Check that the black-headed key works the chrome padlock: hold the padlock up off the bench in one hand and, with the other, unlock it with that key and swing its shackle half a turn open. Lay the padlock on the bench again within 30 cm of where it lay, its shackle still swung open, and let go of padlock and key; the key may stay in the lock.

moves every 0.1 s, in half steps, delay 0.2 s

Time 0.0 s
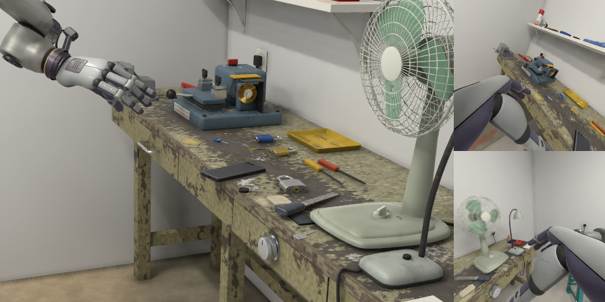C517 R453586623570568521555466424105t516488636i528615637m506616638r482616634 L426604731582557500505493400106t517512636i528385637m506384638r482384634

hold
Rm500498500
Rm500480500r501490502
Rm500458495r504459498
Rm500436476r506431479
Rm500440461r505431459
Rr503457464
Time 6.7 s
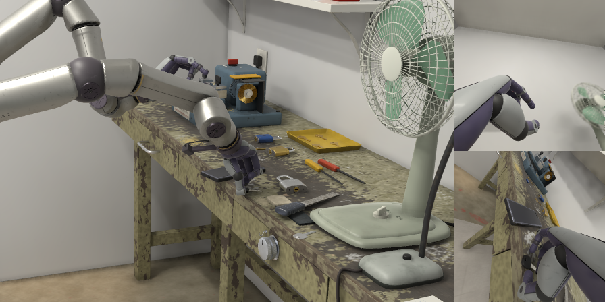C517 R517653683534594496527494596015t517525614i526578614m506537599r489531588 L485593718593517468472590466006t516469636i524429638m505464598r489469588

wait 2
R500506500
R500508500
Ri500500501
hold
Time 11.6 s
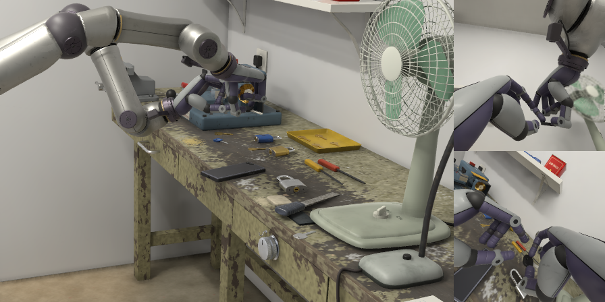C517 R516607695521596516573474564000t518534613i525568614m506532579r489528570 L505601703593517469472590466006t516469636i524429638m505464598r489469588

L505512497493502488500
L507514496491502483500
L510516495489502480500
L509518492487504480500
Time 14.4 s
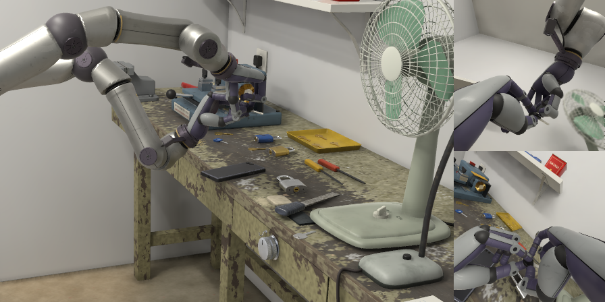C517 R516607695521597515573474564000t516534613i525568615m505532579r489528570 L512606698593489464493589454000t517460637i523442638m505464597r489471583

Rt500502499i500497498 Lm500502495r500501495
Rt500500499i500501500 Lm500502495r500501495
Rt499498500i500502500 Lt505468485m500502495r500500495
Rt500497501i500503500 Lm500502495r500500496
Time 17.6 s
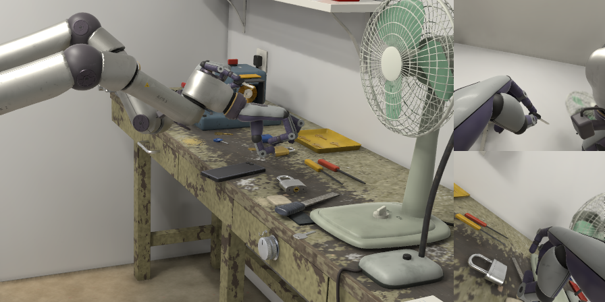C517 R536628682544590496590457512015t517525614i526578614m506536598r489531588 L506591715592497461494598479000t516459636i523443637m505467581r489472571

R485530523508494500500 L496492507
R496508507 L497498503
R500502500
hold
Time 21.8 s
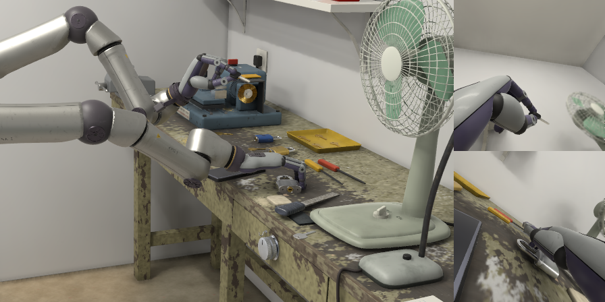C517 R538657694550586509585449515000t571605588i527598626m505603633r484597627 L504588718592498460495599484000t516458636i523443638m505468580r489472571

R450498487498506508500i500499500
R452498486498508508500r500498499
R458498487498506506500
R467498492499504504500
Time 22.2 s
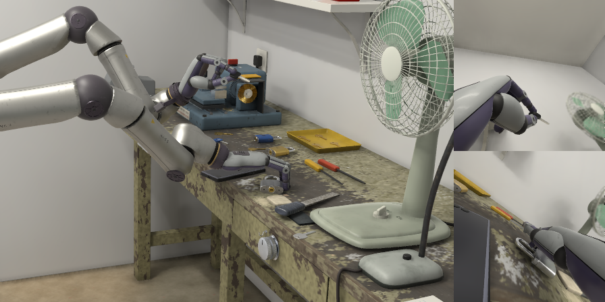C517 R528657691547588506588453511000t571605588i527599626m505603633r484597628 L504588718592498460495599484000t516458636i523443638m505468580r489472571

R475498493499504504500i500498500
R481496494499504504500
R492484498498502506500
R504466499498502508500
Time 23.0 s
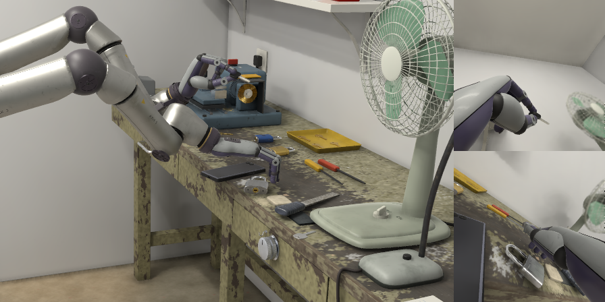C517 R521650689538592502592461506000t571605588i527597626m505602633r484595627 L504588718592498460495599484000t516458636i523443638m505468580r489472571

R496470457509512532500
R483472472514506531500
R478476489515502527500
R479480502515498521500
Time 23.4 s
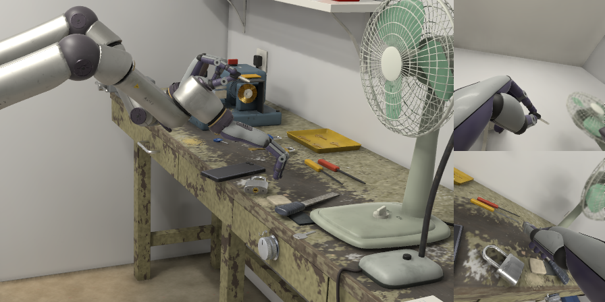C517 R521641679515599505599485495000t571605588i527598626m505602633r484596628 L504588718592498460495599484000t516458636i523443638m506468580r489472571

R486490504511498512500
Lt506485495
hold
hold
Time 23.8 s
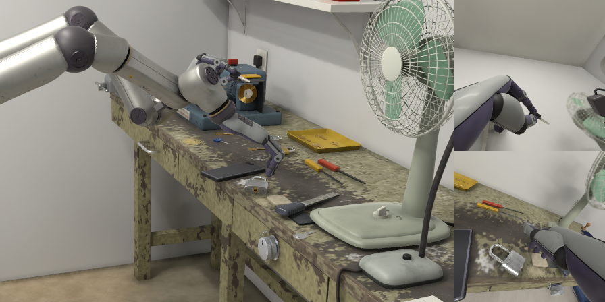C517 R517637679503599514600498495000t571605588i527598626m505602633r484596628 L504588718592498460495599484000t516458636i523443638m505468580r489472571

R500500500t503498501i500501501
Rt513476516i500505507m500502501r501494500
Rt507442537i501514510m500507503r502473495
Rt476412547i501516509m500510504r504450480
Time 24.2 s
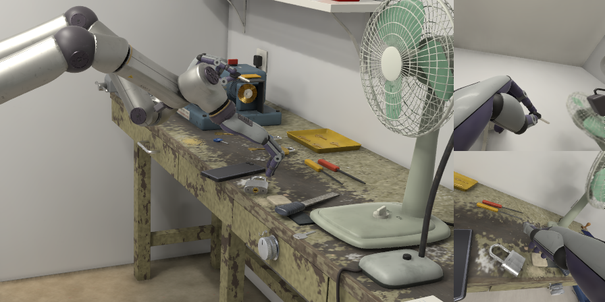C517 R517637679503599514600498495000t572604589i527599627m505602633r484596628 L504588718592498460495599484000t517459636i523443638m505468580r489472571

Rt437405533i501509505m500510503r504448469
Rt444440516i500500502m500507502r503464471
Rt462466499i500501500
Rt485487497r500495491
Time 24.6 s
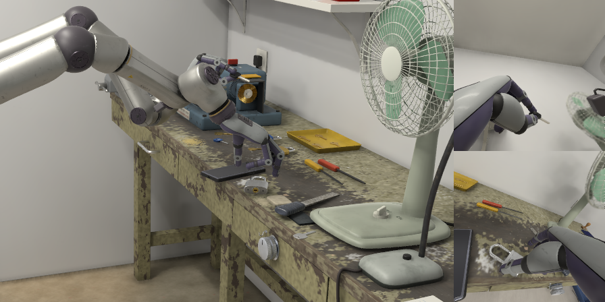C517 R517637679503599514600498495088t542509639i528614637m505613637r488543605 L504588718592498460495599484000t517459636i523443638m505468580r489472571

Rr500496493
R504508507500502500500t497506500i499492501m500494500
R515522521500506500500t499514501i499488501m500488500
R518532530500510500500t500515501i499487501m500488500
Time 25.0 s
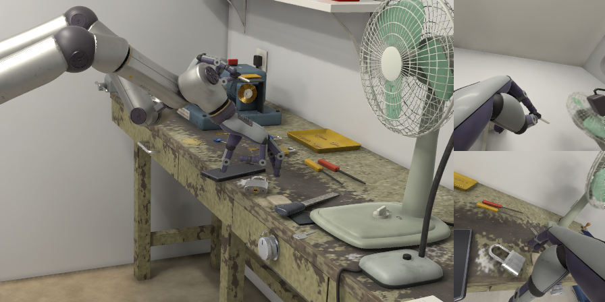C517 R517637679503599514600498495105t517488636i528615637m505616638r489532590 L504588718592498460495599484000t517459636i523443638m506468580r489472571

R518536530500510500500t500510500i499490500m500488500 Lt504484495
R517534522498508499500i500497500m500495500
R511532514i500497500m500495500
R504524507501502498500t500501500i500502500m500499500
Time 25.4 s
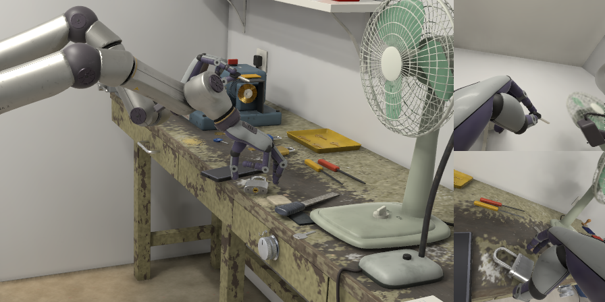C517 R521644685503599514599498488079t517505637i527600638m506601638r489531589 L504588718592498460495599484000t517459636i523443638m505468580r489472571

R501520502t500507500i500499500m500497500r500499498
R500516500t499500500r500500499
R502512501i500497500
R500512500t500499500i500501500m500499500r500500501
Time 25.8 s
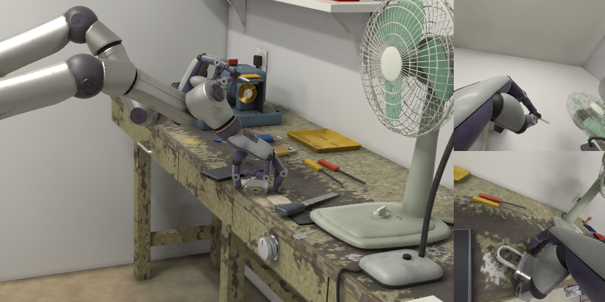C517 R522649686504599514599498487074t517508637i527600638m505598638r489530588 L504588718592498460495599484000t517458637i523443638m505468580r489472571

R498514499499500502500t500497500i500498500
hold
Rt500496500
hold
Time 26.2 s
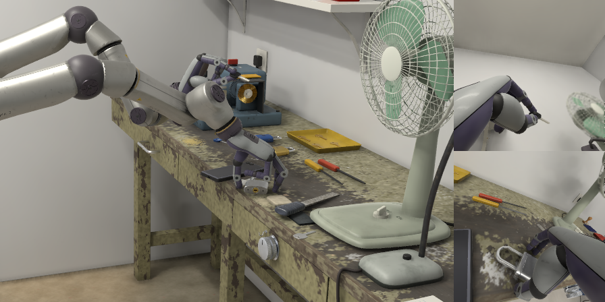C517 R522649686504599514599498487073t517508637i527599638m505597638r489531588 L504588718592498460495599484000t517458637i523443638m505468580r489472571

R498510499t500495500
R498504499
R498500499t500504500i500497500m500495501
Rt500504500m500495500
Rt500505500m500495500 Lt503484494
Rt500504500i500497500m500495500
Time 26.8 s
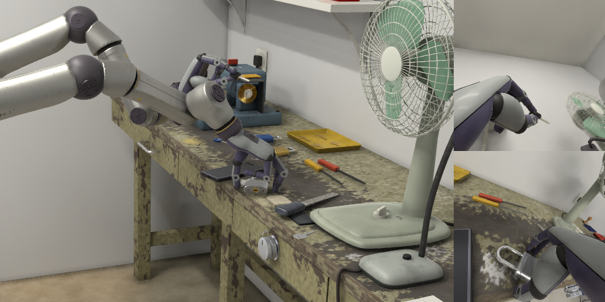C517 R522649686504599514599498487076t517505637i527597638m506597638r489530588 L504588718592498460495599484000t517458637i523443638m506468580r489472571

Rt500504500i500497500m500495500
Rt500504500m500495500
Rt500504500i500497500m500495500
Rt500504500i500496500m500495500
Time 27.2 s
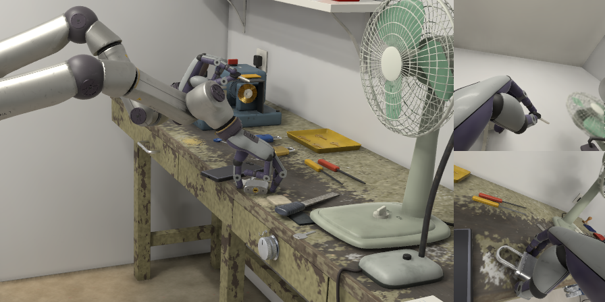C517 R522649686504599514599498487065t517511637i526593638m506592638r489530588 L504588718592498460495599484000t517458636i523442638m506468580r489472571

Rt500504500m500495500
Rt500504500i500496500m500495500
Rt499504500i500495500m500495500
Rt499499500i500495500m500499500
Ri499494500
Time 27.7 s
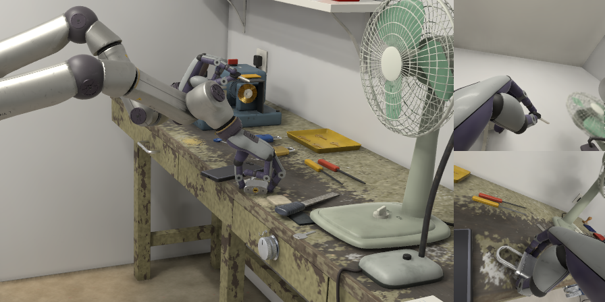C517 R522649686504599514599498487055t517516637i526588638m505586638r489530588 L504588718592498460495599484000t517458636i523442638m505468580r489472571

Rt500507499i500496499m500496499r500500499
Rt502522496i499491498m500489497r500499496
Rt503534492i499485497m500483495r500498495
Rt503535491i499483497m500483495r500499495
Rt503535491i499482496m500482495r500499495
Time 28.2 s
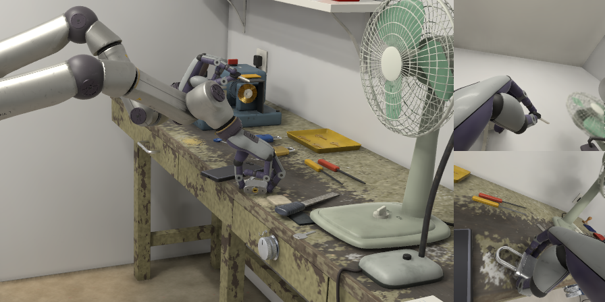C517 R522649686504599514599498487052t516516637i525584638m506585638r489530587 L504588718592498460495599484000t517458636i523442638m506468580r489472571

Rr500499495
Rr500499495
Rm500482495r500499495
R500498500r500499495
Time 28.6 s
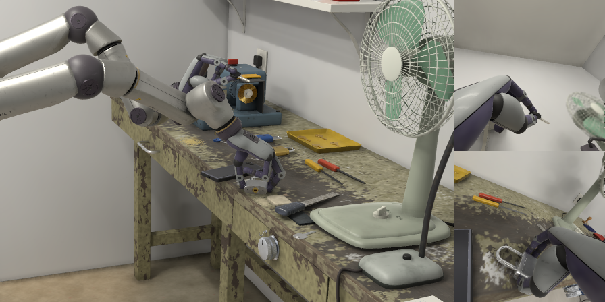C517 R522649686504599514599498487050t517518637i525584638m506584638r489529581 L504588718592498460495599484000t517458636i523442638m506468580r489472571

R500494500r500499495
R502484501r500500495
R502472501
R501462496502504501500 L500500494502500501500
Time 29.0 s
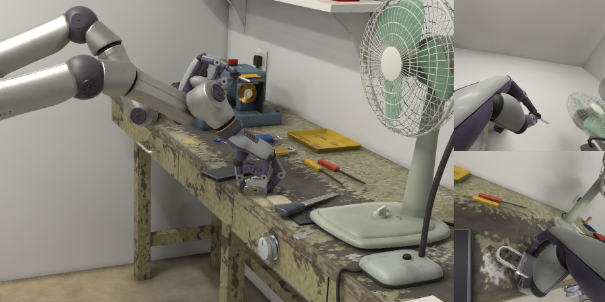C517 R522649686504599513599498487050t517518637i525584638m506584638r489527575 L504588718592498460495599484000t517458636i523442638m505468580r489472571

R501456484505508504500 L499504483506500500500
R498464470510514507500 L498508472509502498500
R497480460516520509500 L497510461511502497500
R497492453517524511500 L495510455516502496500
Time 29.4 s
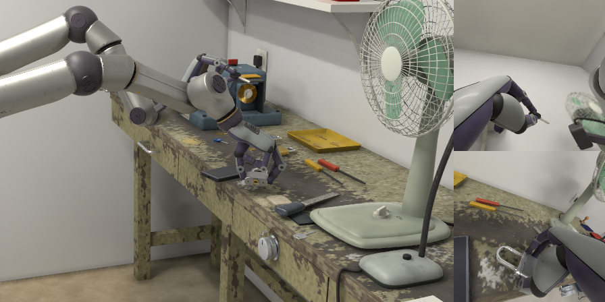C517 R522642685503599515599500484050t517518637i525584638m506584638r489528571 L504589716592499460495599486000t517458636i523442638m506468580r489472571

R497492447519526514500 L494512450516502496500
R495492448521528515500 L494514450516502496500
R492494450521528515500 L493514448516502496500
R490494449519526514500 L490514449516502494500
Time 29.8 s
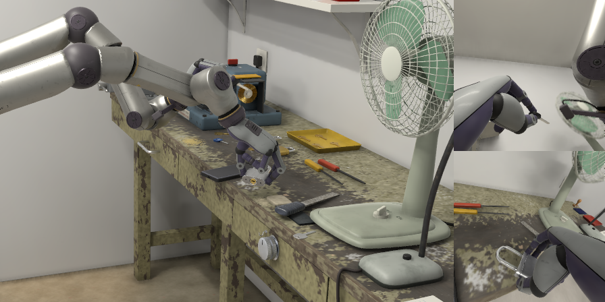C517 R521639675498596528594511468050t517518637i525584638m506584638r489528571 L503591707591501459497600497000t517458636i523442638m506468580r489472571

R490492449519528512500 L490514449516502494500
R490490451519528512500 L490512451516502494500
R487492454519528514500 L488512450516504494500
R485492454519528514500 L487514452516504494500
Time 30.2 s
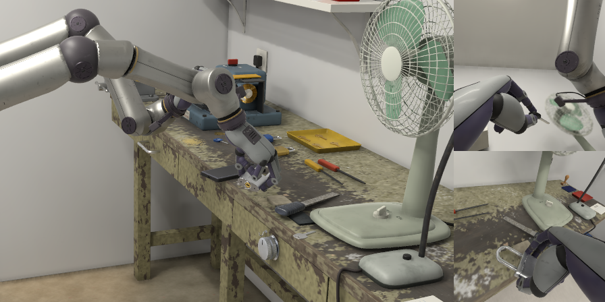C517 R519638665497590543583526451050t517518637i525584638m506584638r489528571 L501595695591503458501600509000t517458636i523442638m505468580r489472571

R485490454521528515500 L486512450517502493500
R486490456521528515500 L485512452515502492500
R483492457519526514500 L485514452515504492500
R483490457519526514500 L483514451515504492500
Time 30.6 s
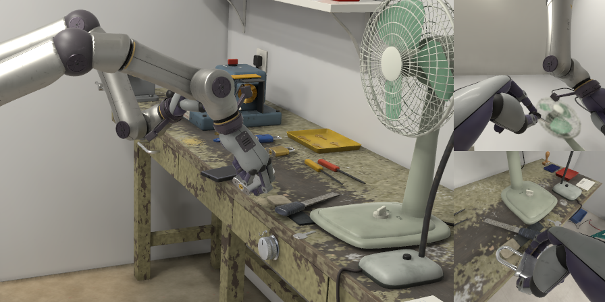C517 R516636655499582557568543441050t517518637i525584638m505584638r489528571 L498597684590504457506597521000t517458636i523442638m505468580r489472571

R483488459519528514500 L483512453515504492500
R481488459519528514500 L481512453515504492500
R480488463519528514500 L480512454513502491500
R480488463519528514500 L480512454513502491500
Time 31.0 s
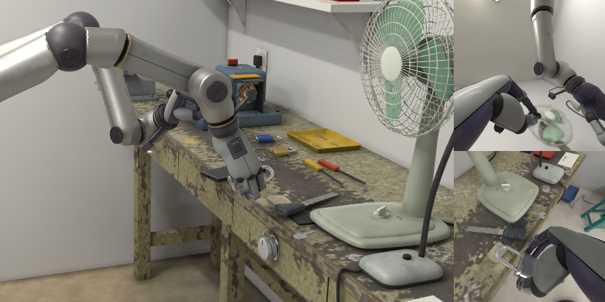C517 R513634647504572569550558436050t517518637i525584638m505584638r489528571 L494600674589503455513594532000t517458636i523442638m505468580r489472571

R479486465519526514500 L480514454513504491500
R480486463521526515500 L478514454514504489500
R479486465521526515500 L478512456514504489500
R479484467519528512500 L476512455514504489500
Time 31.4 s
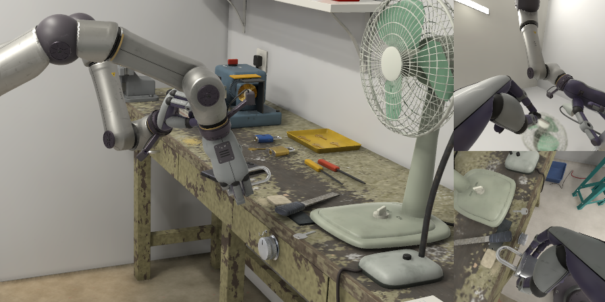C517 R509631639513562577529572437049t517518637i525584638m505584638r489528571 L490603663589501454520589541000t517458636i523442638m506468580r489472571

R478484468519528512500 L476512455514504489500
R478484468519526514500 L475512459512504489500
R478482468521526515500 L473512458512504489500
R478480468521526515500 L473512457512504489500
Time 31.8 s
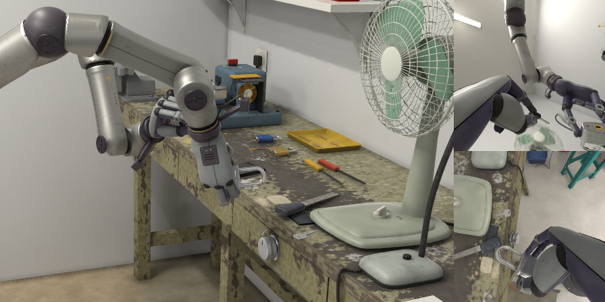C517 R504628632525551582509583445049t517518637i525584638m505584638r489528571 L484606654587499452529582549000t517458636i523442638m506468580r489472571

R476480468521526515500 L471512456512504487500
R478480470521528513500 L471514458512504487500
R477480472521526513500 L468512459512506487500
R478480475519524514500 L472510462510506488500
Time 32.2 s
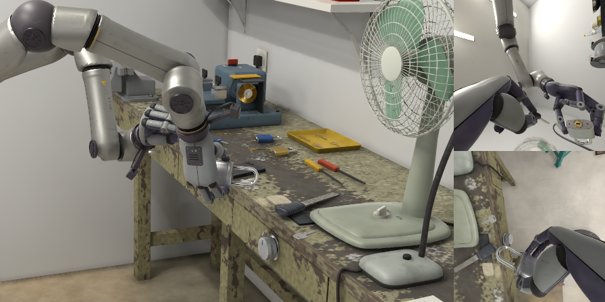C517 R500623625537541583490591459049t517518637i525584638m506584638r489528571 L478608644586495449537574556000t517458636i523442638m505468580r489472571

R480480477517522511500 L473510465509504490500
R483482480516520509500 L483510468507504490500
R488486484512514508500 L498510470507502492500
R493490489507508504500 L510510474504502495500
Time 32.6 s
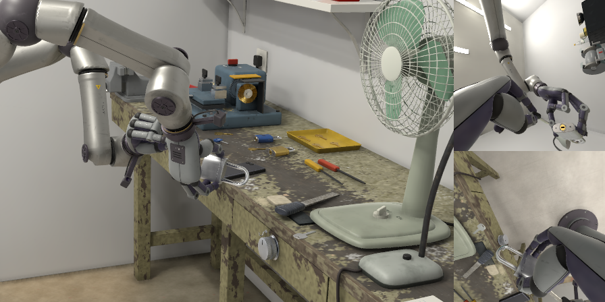C517 R496619619550533580475594477049t517518637i525584638m505584638r489528571 L471611635583492446546566560000t517458636i523442638m506468580r489472571

R495494494504504501500 L514506481
L512504493
L507502498
hold
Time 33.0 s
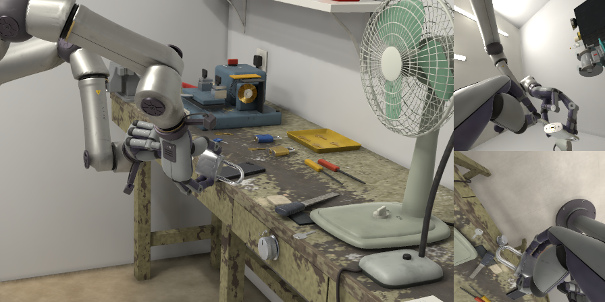C517 R494617617555529578470594485049t517518637i525584638m505584638r489528571 L473612630582489444550562561000t517458636i523442638m505468580r489472571

Rt501534491r500500499
hold
L502502501498498499500
L504504499496496499500
L505506497494496498500
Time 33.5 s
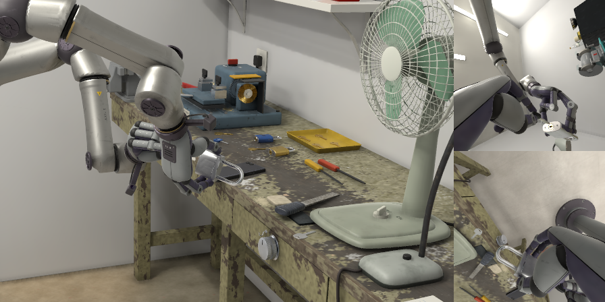C517 R494617617554529579470594485049t517518637i525584638m505584638r489528571 L474613630582489444549562561000t517458636i523442638m505468580r489472571

R500498500 L505506497494496498500
L504504499496496499500
hold
hold
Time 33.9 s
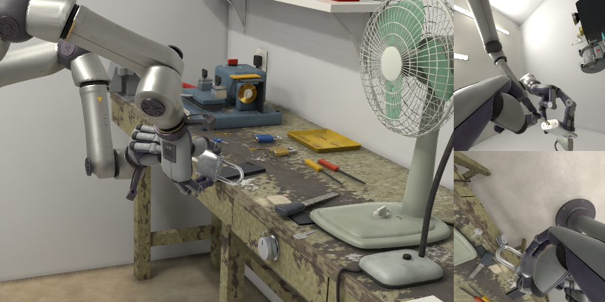C517 R494617617554529579470594485049t517518637i525584638m505584638r489528570 L475614629584486447548564560000t517458636i523442638m505468580r489472571

hold
L501500498
L503500497
L506502495
L506502495
L506502495
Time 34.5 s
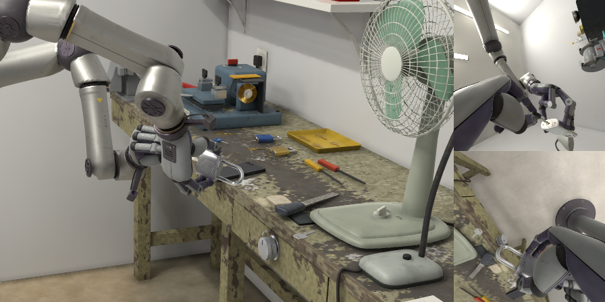C517 R494617617554529579470594485049t517518637i525584638m505584638r489528570 L475614629584486448548564560000t517458636i523442638m505468580r489472571

L507502496
hold
hold
hold
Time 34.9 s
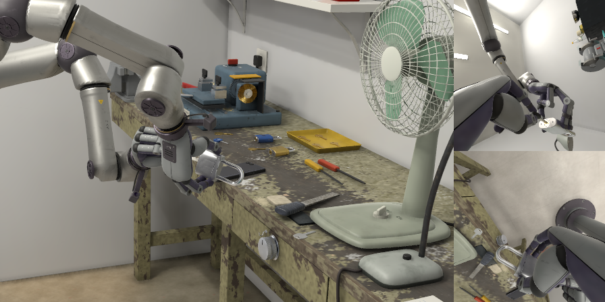C517 R494617617554529579470594485049t517518637i525584638m506584638r489528570 L477614628584486448548564560000t517458636i523442638m506468580r489472571

L510502495
L520504489t502485494i499513494
L525506487
L522506488
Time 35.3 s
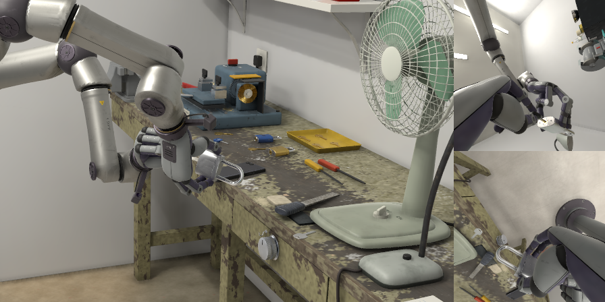C517 R494617617554529579470594485049t517518637i525584638m506584638r489528570 L478615627584486448548564560000t517458636i523442638m505468580r489472571

L517504491
L512502493
hold
Lt504484494i499515493
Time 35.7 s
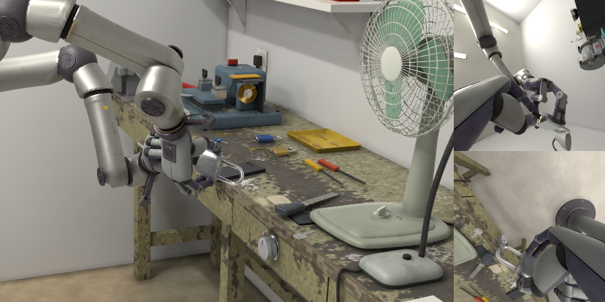C517 R494617617554529579470594485049t517518637i525584638m505584638r489528570 L483616625584486448548564560000t516458636i523442638m506468580r489472571

Lt504481493i498519491
Lt505478491i498522489
R499498502498500501500 L502500501502500499500t506473488i498526486
R500498500490498505500 L502500501510502495500t506471487i498529484
R499494502483494509500 L502500501520504489500t507469486i498530483
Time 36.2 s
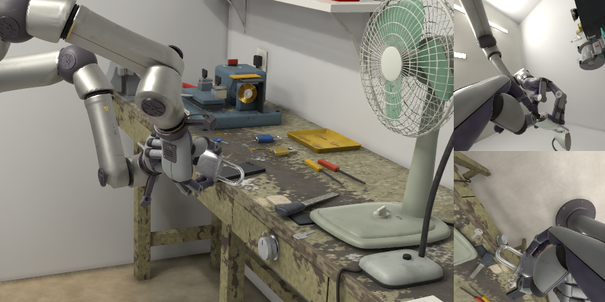C517 R494617617555530578470594485049t517518637i525584638m505584638r489528570 L483616625584486448548564560000t516457636i523443637m505468580r489472571

R501494502476494512500 L502498501525506487500
R501494502473494515500 L503498503530508484500
R501492504470492516500 L504498501532508483500
R503494505468492517500 L502498501532506483500
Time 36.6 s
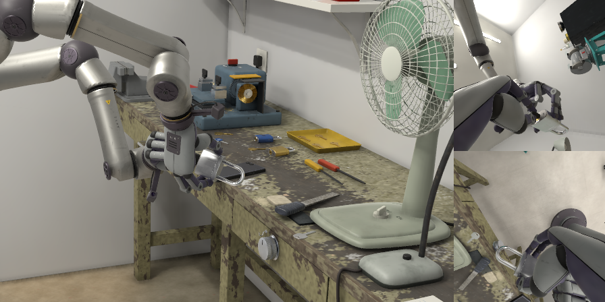C517 R494617617549544575464589471049t517518637i525584638m506584638r489528570 L483616625581487443555550567000t515456636i523443638m506468580r489472571

R503494505468494516500 L503498503532506484500
R503494505468494516500 L504498501534508485500
R503494505468494516500 L502498501534508483500
R503494505470492516500 L504498501532508483500
